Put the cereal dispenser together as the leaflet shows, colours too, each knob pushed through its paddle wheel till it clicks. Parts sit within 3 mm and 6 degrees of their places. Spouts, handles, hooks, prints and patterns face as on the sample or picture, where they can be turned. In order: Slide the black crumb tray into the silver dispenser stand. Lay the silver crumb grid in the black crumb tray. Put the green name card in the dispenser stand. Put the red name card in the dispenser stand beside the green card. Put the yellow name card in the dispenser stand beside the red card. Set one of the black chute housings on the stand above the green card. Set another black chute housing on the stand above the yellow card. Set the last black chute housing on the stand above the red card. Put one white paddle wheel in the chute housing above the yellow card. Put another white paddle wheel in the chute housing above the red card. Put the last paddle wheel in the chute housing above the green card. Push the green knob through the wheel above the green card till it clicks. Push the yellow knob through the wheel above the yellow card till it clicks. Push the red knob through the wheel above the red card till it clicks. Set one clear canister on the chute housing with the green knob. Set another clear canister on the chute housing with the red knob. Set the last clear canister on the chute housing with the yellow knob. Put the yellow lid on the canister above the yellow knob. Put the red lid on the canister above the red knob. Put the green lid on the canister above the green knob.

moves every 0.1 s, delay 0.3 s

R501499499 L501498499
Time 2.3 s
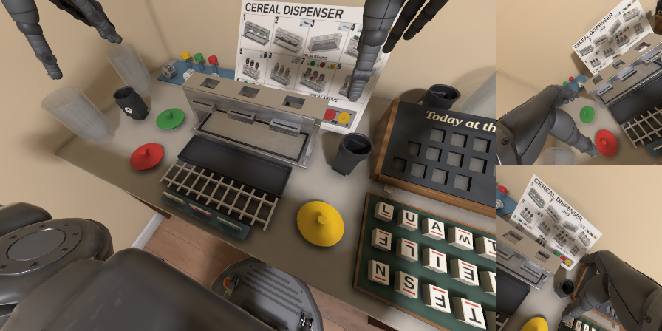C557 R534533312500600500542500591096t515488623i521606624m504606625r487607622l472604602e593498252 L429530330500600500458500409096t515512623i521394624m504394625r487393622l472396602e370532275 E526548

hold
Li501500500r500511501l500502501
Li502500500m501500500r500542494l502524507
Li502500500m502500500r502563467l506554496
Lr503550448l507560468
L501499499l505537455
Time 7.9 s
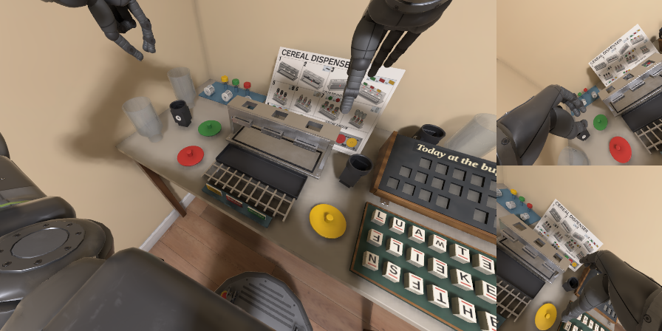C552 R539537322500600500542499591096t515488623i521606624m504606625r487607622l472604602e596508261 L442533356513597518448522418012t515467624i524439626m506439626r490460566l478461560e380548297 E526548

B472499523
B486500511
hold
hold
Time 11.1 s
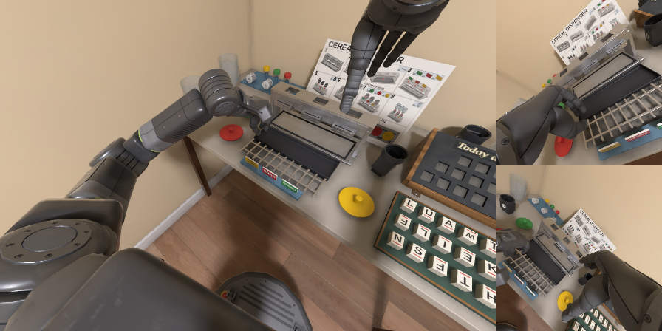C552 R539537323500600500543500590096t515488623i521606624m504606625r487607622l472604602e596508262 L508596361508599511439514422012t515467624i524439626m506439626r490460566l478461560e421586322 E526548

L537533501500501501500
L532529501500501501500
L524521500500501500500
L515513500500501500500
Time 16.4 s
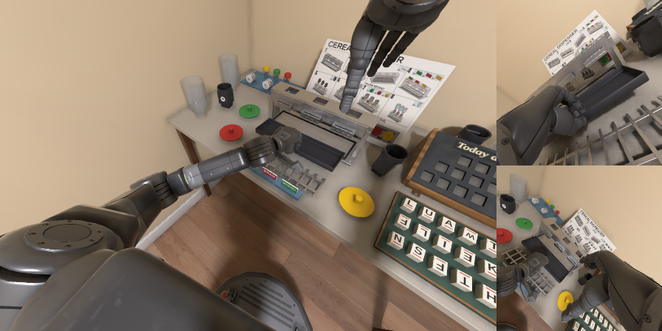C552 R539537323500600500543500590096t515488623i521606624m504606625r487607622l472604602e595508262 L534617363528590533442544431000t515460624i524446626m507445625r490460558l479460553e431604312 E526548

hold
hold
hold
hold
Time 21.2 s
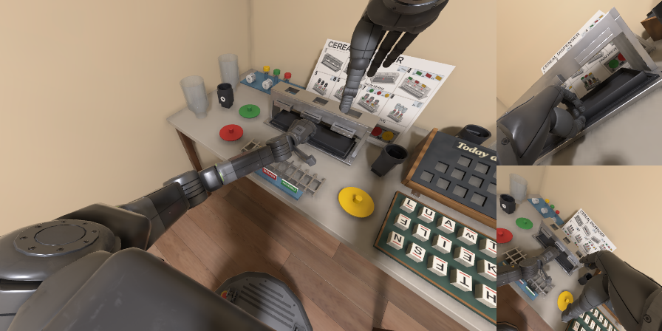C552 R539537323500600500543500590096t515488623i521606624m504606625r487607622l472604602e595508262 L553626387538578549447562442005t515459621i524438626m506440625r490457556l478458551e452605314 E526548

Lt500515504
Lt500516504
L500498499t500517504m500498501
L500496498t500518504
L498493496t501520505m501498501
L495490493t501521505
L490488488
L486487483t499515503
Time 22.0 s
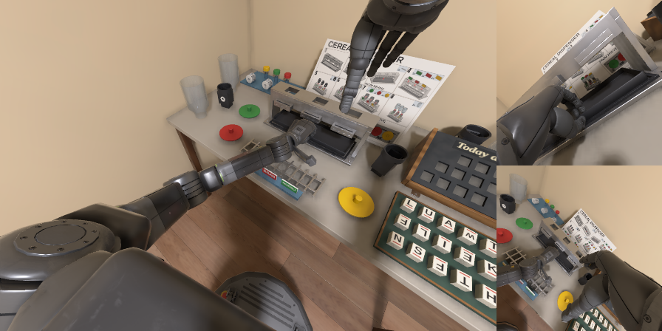C552 R539537323500600500543500590096t515488623i521606624m504606625r487607622l472604602e595508262 L553626386538579549447562442005t515459621i524439626m505440625r490457556l478458551e451605313 E526548

L482485478t499493499e475498501
L479483474t499488498i500499500m500501500r500501502l500501501
L478481474r500502506l501502505
L480482475r500501504l500501504
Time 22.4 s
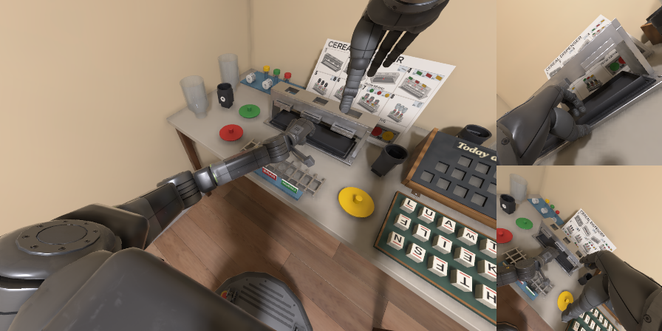C552 R539537323500600500543500590096t515488623i521606624m504606625r487607622l472604602e595508262 L549622382538579549447562441025t516479626i524439626m506438625r490457556l478458551e446605313 E526548

L484485480i500501500r500502504l501502504
L489490486i500501500r500501505l501502503
L494493492m501500500l501501503
hold
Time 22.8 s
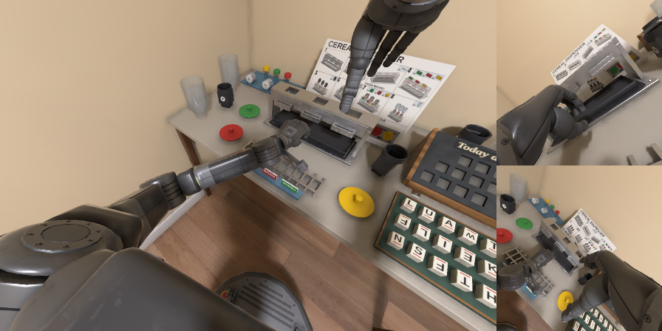C552 R539537323500600500543500590096t515488623i521606624m504606625r487607622l472604602e595508262 L541615372537579549447561441014t515468625i524439626m506439625r490459560l478460555e435605312 E526548

Lr500500502l500500501
Ll500500501
L500499499l500500501
Li500499500
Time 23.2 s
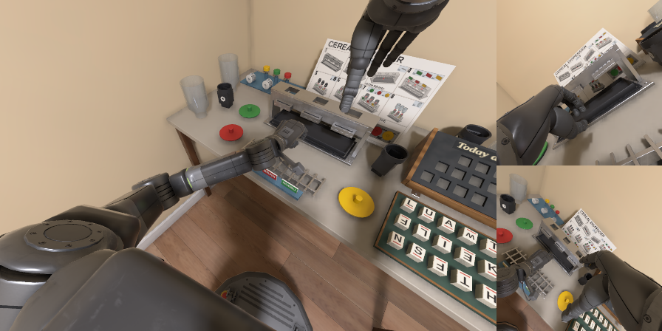C552 R539537323500600500543500590096t515488623i521606624m504606625r487607622l472604602e595508262 L538612368537579548447561441013t515467624i524439625m507439625r490460566l479461559e432605311 E526548

Lt514494499i501487502m500494502r500500501
Lt538478491i503457498m500478505r499500517l501502505
Lt548461476i503440487m500438498r496473548l497493529
Lt534449462i501438473m498426484r491421545l487458544
Lt503448457i500463478m497443478r493403514l476425524
Lt490466471m498468478r496426483l483429498
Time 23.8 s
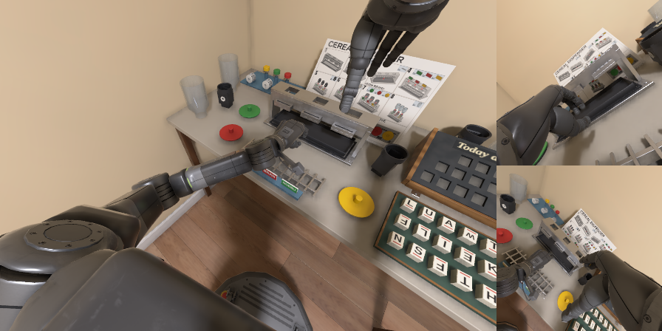C552 R539537323500600500543500590096t515488623i521606624m504606625r487607622l472604602e595508262 L538612368537579548447561441023t543455621i526410627m507423630r490461578l480463563e432605311 E526548

Lt490488491i500494494m499491492r501477488l496458482
Lt497502503i496507507m500506504r501497497l501490493
Lt497515511i491536523m499548520r501524513l502503502
Lt489528513i490569526m500589501r504567510l506536515
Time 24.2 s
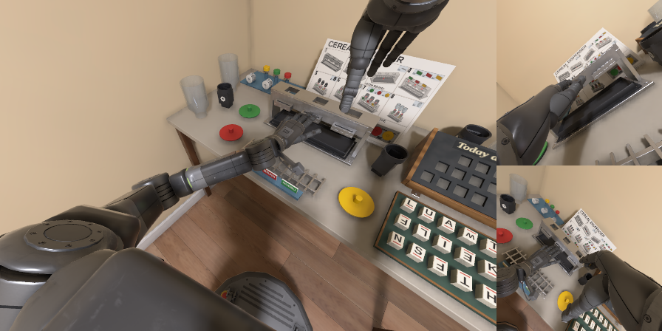C552 R539537323500600500543500590096t515488623i521606624m504606625r487607622l472604602e595508262 L538612368537579548447561441027t560398574i527362602m504351607r482362604l458387594e432605311 E526548

Lt477539507i495576513m502589462r506590476l515570498
Lt469541495m502552453r506567452l516568469
Lt476530492i501524497r502527455l505540460
Lt488515495i501509498r501504479l505509472
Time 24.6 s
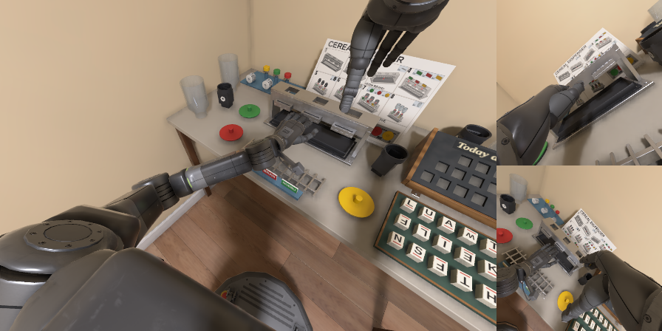C552 R539537323500600500543500590096t515488623i521606624m504606625r487607622l472604602e595508262 L538612368537579548447561441000t550418588i516412628m504425620r486413619l465406602e432605311 E526548

Lt495506498m501502496r500500493l503501492
L500499499499500499500t498503499i501505499m501500495l501500496
L499499500498499496500i500502499
L497500501496498493500r500500499
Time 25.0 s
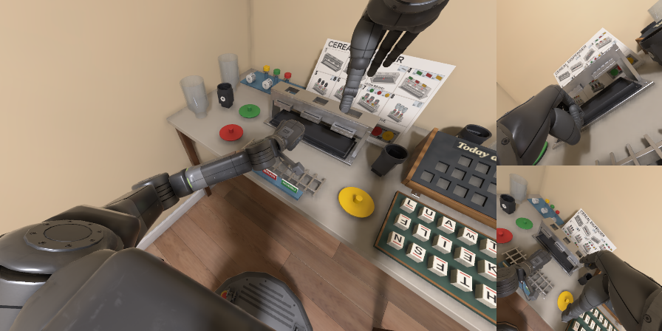C552 R539537323500600500543500590096t515488623i521606624m504606625r487607622l472604602e595508262 L538612368537579548447561441000t523453581i517450625m506456579r490460568l477462563e432605311 E526548

L496500501493496488500
L494500502492495485500
L494501502491495483500e497513484
L494501502491495482500i500498501e498513483
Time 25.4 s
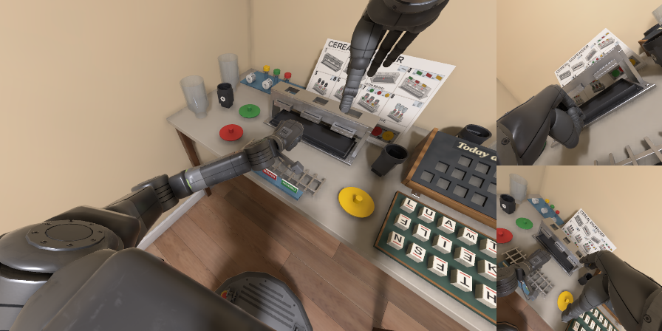C552 R539537323500600500543500590096t515488623i521606624m504606625r487607622l472604602e595508262 L537613369541579547451562439000t522456580i518454624m507456574r490460567l478462560e431606310 E526548

L495502503490494482500
L498504506491495483500
L506508512493496488500
L513512519496497493500
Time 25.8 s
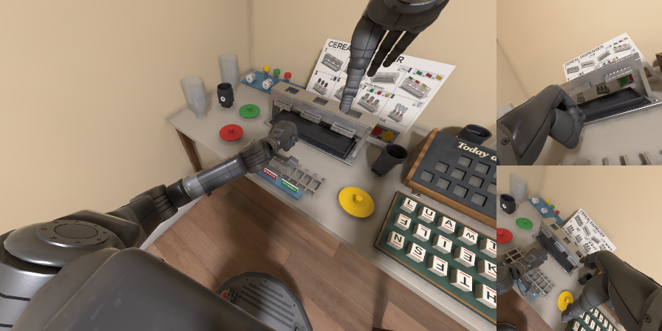C552 R539537323500600500543500590096t515488623i521606624m504606625r487607622l472604602e595508262 L536613370555573540470563428000t521456580i518454624m507456574r490460566l478462560e430611304 E526548

L519512522
L520513522500500499500
L520512522
L519511521
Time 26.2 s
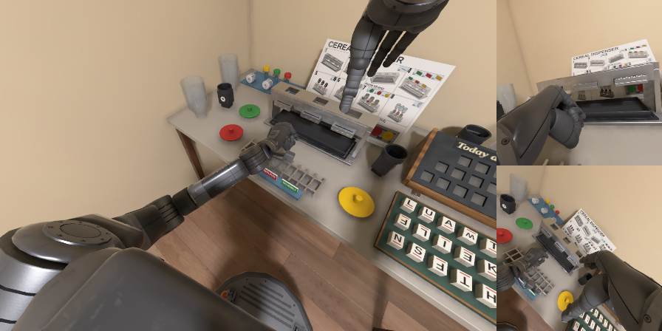C552 R539537323500600500543500590096t515488623i521606624m504606625r487607622l472604602e596508262 L538616375566566537485559420000t521456580i518452624m507456574r490460566l478462560e436616299 E526548

L517507519
L514504516
L511503512498499500500
L508504509497500501500
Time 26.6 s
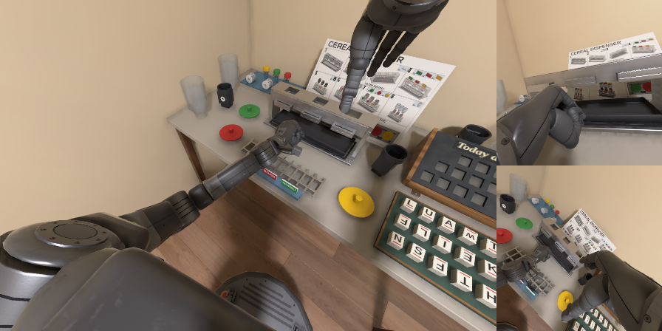C552 R539537323500600500543500590096t515488623i521606624m504606625r487607622l472604602e595508262 L546622384566565536486559420000t521456580i518452624m507456574r490460566l478462560e446615302 E526548

L505505506496500501500
L502507503496500501500
L501510502495499501500i499499500
L502510502496500501500e501494506
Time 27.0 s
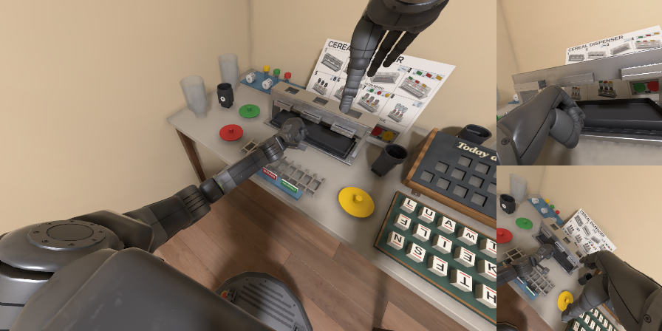C552 R539537323500600500543500590096t515488623i521606624m504606625r487607622l472604602e595508262 L551624390566567535486557419000t521456580i518453624m507456574r490460566l478462560e453611307 E526548

L503504500497500501500
L503502498498500501500i499498501
L500502499
L497502502
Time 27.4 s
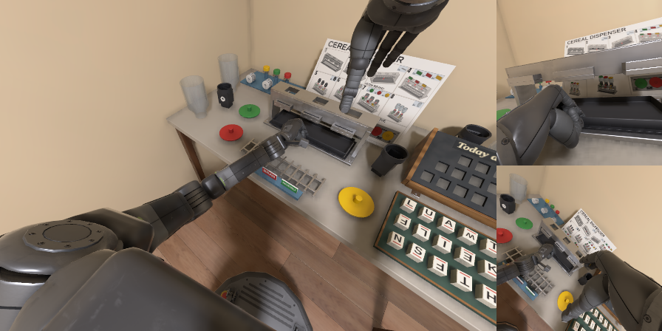C552 R539537323500600500543500590096t515488623i521606624m504606625r487607622l472604602e595508262 L552627391565569531485552416000t521456580i517454624m507456574r490460566l478462560e454609309 E526548

L496502501
L497502497i500501500
L496502494
L495501493
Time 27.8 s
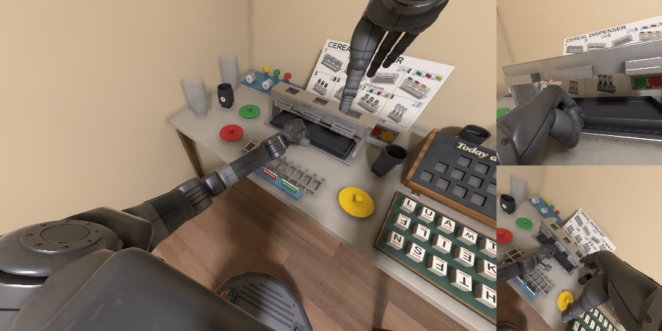C552 R539537323500600500543500590096t515488623i521606624m504606625r487607622l472604602e595508262 L552628392565570530485551415000t521456580i517451625m507456574r490460566l478462560e454609310 E526548

L496501494
Li500504499
L497501499i501506498
L496500501
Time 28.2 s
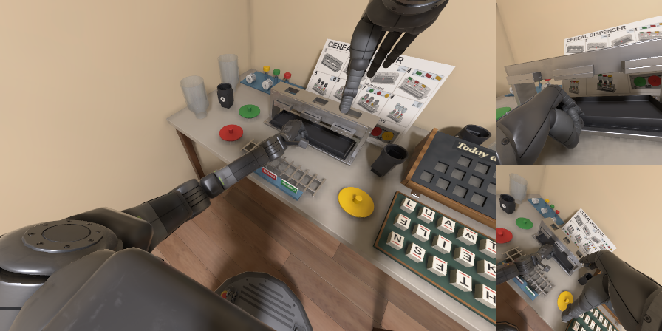C552 R539538323500600500543500590096t515488623i521606624m504606625r487607622l472604602e595508262 L551628390565570530485550415000t521456580i517448626m507456574r490460566l478462560e452610308 E526548

L497498501501500500500
L499494500504500500500
L499489498507500499500i501506498
L497484494508500498500i501506498
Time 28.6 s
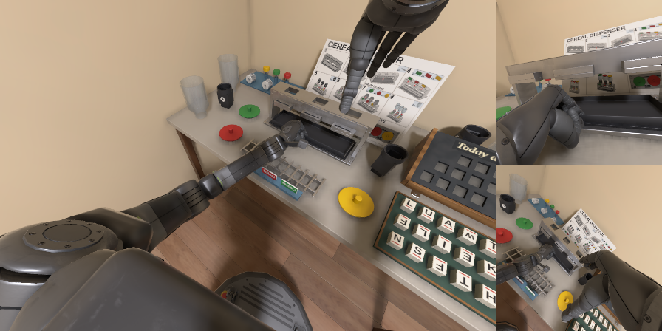C552 R539537323500600500543500590096t515488623i521606624m504606625r487607622l472604602e595508262 L551628390565570530485550415000t521456580i517449625m507456574r490460566l478462560e452610308 E526548

L490486486i501505498
L483488478503500499500i500504499
L476487471i500499500
L474484468i499497501e466507488
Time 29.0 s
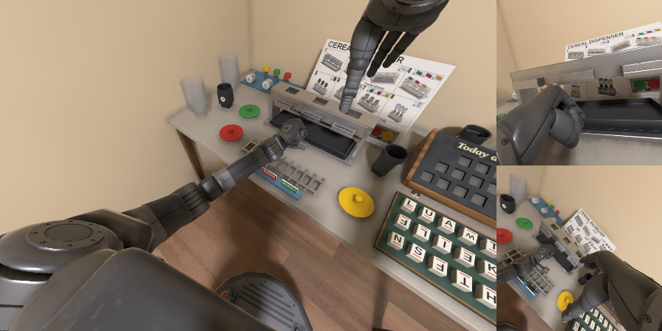C552 R539537323500600500543500590096t515488623i521606624m504606625r487607622l472604602e595508262 L550624389566566536486558420000t521456580i517454624m507456574r490460566l478462560e450613305 E526548

L474482468500500500500e465503490
L476483470
L482486477
L488491485
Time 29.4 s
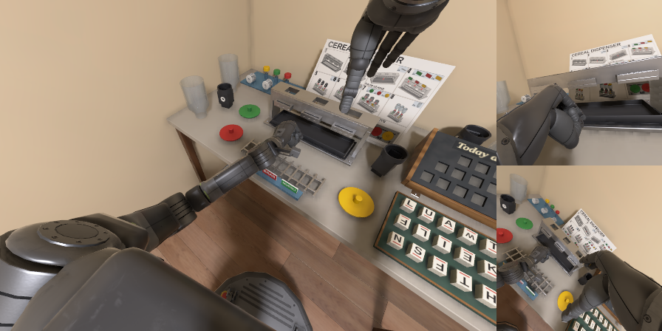C552 R539537323500600500543500590096t515488623i521606624m504606625r487607622l472604602e595508262 L542619379566565537486559420000t521456580i518455623m507456574r490460566l478462560e441616300 E526548

L495495493
hold
hold
hold
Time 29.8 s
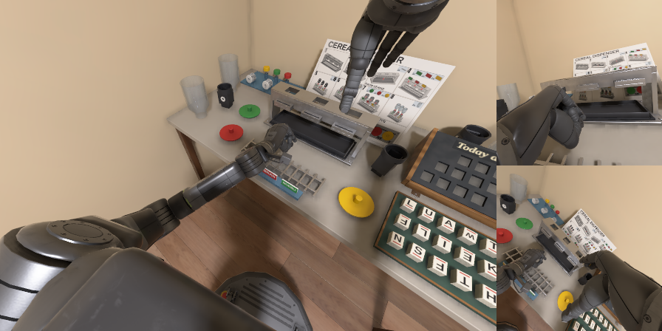C552 R539537323500600500543500590096t515488623i521606624m504606625r487607622l472604602e596508262 L534614370566565537486559420000t521456580i518455624m507456574r490460566l478462560e431616297 E526548

hold
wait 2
L503501502499500500500
L506504506
L511509512497500501500
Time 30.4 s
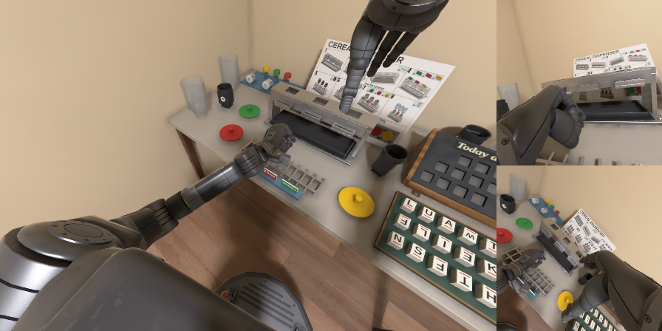C552 R539537323500600500543500590096t515488623i521606624m504606625r487607622l472604602e595508262 L534613369566565537486559420000t521456580i518455624m507456574r490460566l478462560e431616297 E526548

L515513518496500501500
L518515522495500501500
L519516523495500501500
L517514521496499501500
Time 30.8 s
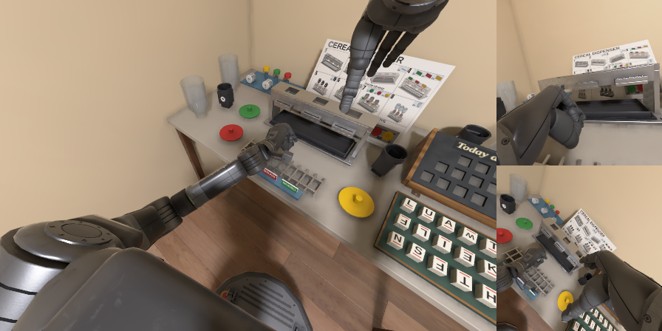C552 R539537323500600500543500590096t515488623i521606624m504606625r487607622l472604602e596508262 L537617374566567534486556418000t521456580i518455624m507456574r490460566l478462560e435615300 E526548

L515512518497500501500
L513509514e516493510
L510506512e514494508
L508504508e511497504
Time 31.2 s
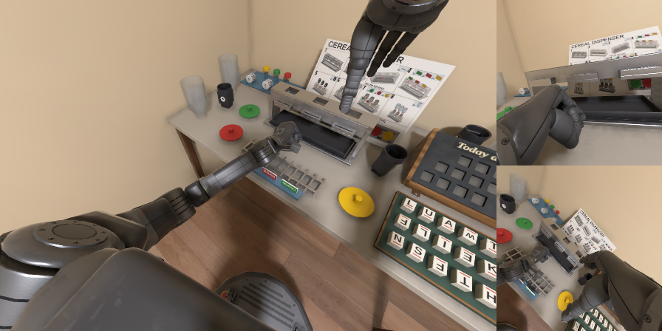C552 R539537323500600500543500590096t515488623i521606624m504606625r487607622l472604602e595508262 L544623382565570530485551415000t521456580i518455624m507456574r490460566l478462560e442613304 E526548

L505501505e507498503
L503499502e504499502
L502498501e503499501
Li500498501e502499500
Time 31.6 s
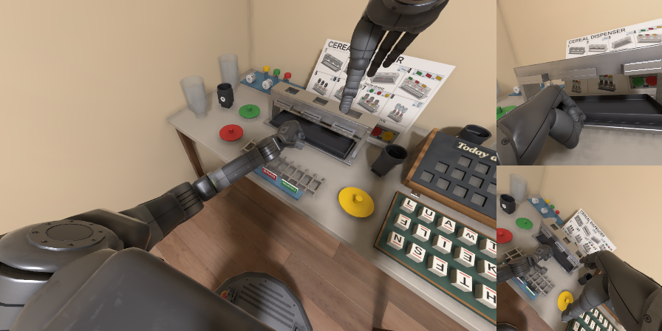C552 R539537323500600500543500590096t515488623i521606624m504606625r487607622l472604602e595508262 L548626387565570529485550415000t521456580i518455624m507456574r490460566l478462560e448611307 E526548

L500498499
L497496496i499497501
L494493493i499497501
L490489488i500499500
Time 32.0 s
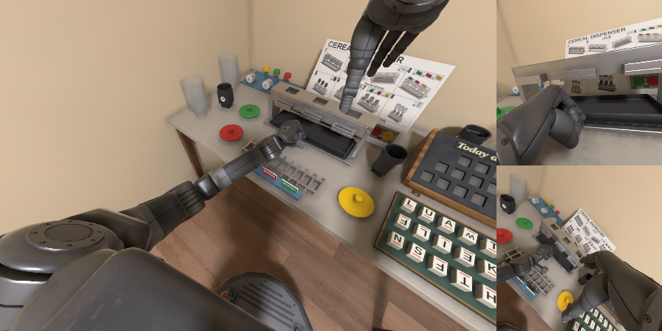C552 R539537323500600500543500590096t515488623i521606624m504606625r487607622l472604602e595508262 L548626388565570530485550415000t521456580i518454624m507456574r490460566l478462560e449611307 E526548

L488487485
L489489486
L492491489i500501500
L495495494i500502500
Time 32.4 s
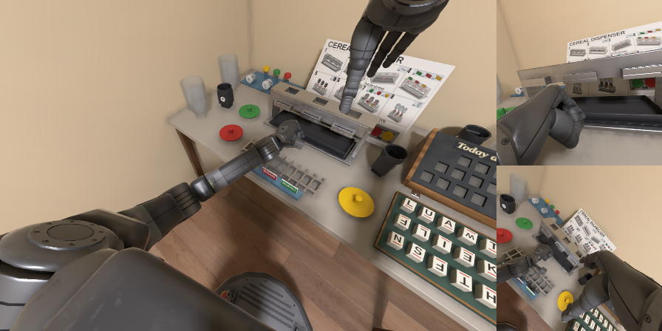C552 R539537323500600500543500590096t515488623i521606624m504606625r487607622l472604602e595508262 L545623384565570530485550415000t521456580i517452624m507456574r490460566l478462560e444612306 E526548

Li500501500
Li500499500
hold
hold
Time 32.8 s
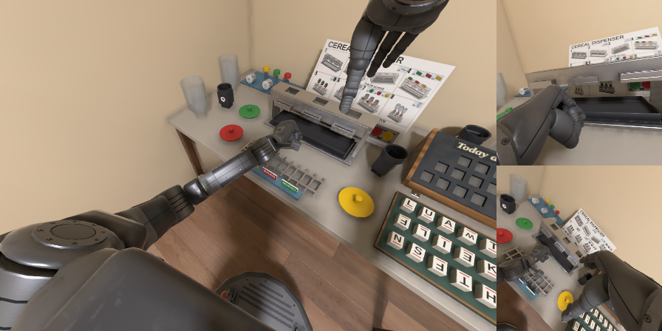C552 R539537323500600500543500590096t515488623i521606624m504606625r487607622l472604602e595508262 L543621381565570530485550415000t521456580i517453624m507456574r490460566l478462560e441612305 E526548

L496498495498496500500i500498501
L492498490496492501500i500498501
L488498484493488502500e503510487
L485498480491485503500e505511486
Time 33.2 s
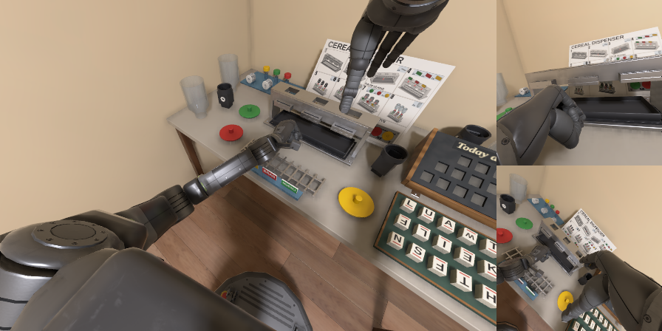C552 R539537323500600500543500590096t515488623i521606624m504606625r487607622l472604602e595508262 L542621381564571530486549414000t521456580i518454624m507456574r490460566l478462560e441613305 E526548

L482498479490483503500e508512484
L482498479490482504500e512511484
L482498479490482504500e514509486
L483498480490482504500
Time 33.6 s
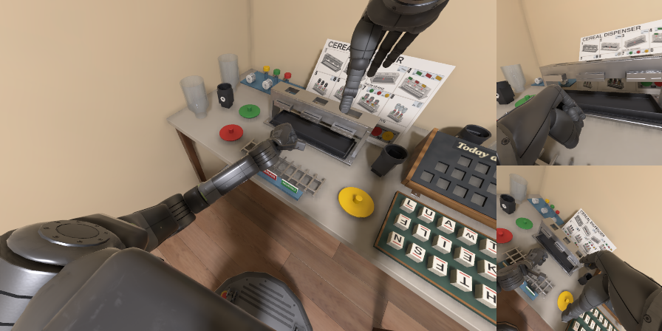C552 R539537323500600500543500590096t515488623i521606624m504606625r487607622l472604602e595508262 L536620374556576533502539408000t521456580i518452625m507456574r490460566l478462560e443617298 E526548

L483499481489483503500
L484498483489483503500e515501498
L485498484489483504500e512496506
L486497486490483504500e516495507
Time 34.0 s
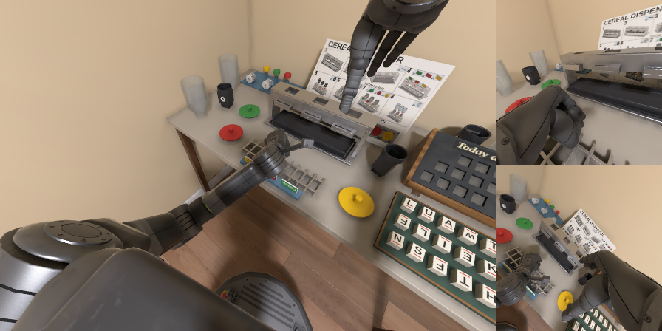C552 R539537323500600500543500590096t515488623i521606624m504606625r487607622l472604602e595508262 L528620366544583534524526406000t521456580i518452625m507456574r490460566l478462560e449620293 E526548

L487498489490482504500e521497503
L488498490490482504500e524497501
L489497492490482504500e524495503
L489497494489483504500
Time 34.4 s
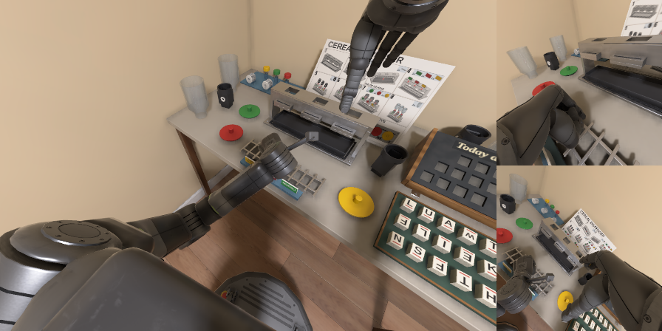C552 R539537323500600500543500590096t515488623i521606624m504606625r487607622l472604602e595508262 L522620361533589531543515411000t521456580i518452625m507456574r490460566l478462560e453620294 E526548

L489497496489483503500e526494501
L490497498490483503500e538498486
L492498498492486503500e543500477
L495499497494490503500e537499478
